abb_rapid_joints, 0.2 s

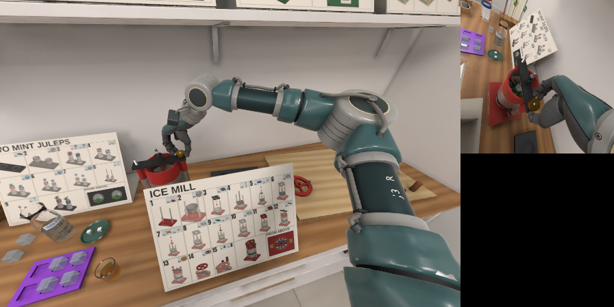R joints 110 31 -96 91 103 -58 7, 571 35 268, 0 -1 -100, 58 82 0, 34, tips 15 22 125, 24 72 126, 6 72 126, -10 40 66, -22 39 59. Torso joints 635. Base. Head -14 37. Camera 138 -24 571, 77 -20 -61, -25 -97 0
MoveAbsJ [109.9,30.8,-95.8,91.5,102.6,-57.5,6.8], vmax, fine, tool0;
g_MoveTo 34.5;
Set_thumb [15.2,22.4,124.5];
Set_index [23.5,71.9,125.8];
Set_middle [6.3,72.0,125.9];
Set_ring [-9.7,40.4,65.8];
Set_little [-21.5,39.2,59.3];
Set_torso [635.4];
Set_base [0.0,0.0,0.0];
Set_head [-14.3,37.2];

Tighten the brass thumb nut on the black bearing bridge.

MoveAbsJ [102.6,28.4,-87.1,81.2,115.4,-67.1,-27.1], vmax, fine, tool0;
g_MoveTo 34.7;
Set_thumb [15.3,22.5,124.5];
Set_index [23.5,71.8,125.8];
Set_middle [6.3,72.6,125.9];
Set_ring [-9.7,40.4,65.5];
Set_little [-21.3,39.3,59.5];
Set_base [0.1,-0.1,0.0];
